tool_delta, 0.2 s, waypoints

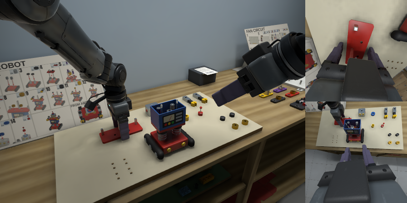R 148 177 348, -44 71 55, 78 0 63, 38. L -131 395 535, 0 100 0, 45 0 -89, 78. Base. Camera 430, -2 47 88, 100 4 0

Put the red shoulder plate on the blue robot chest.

R500500500500500500500 L499500500500500500500 B500500500
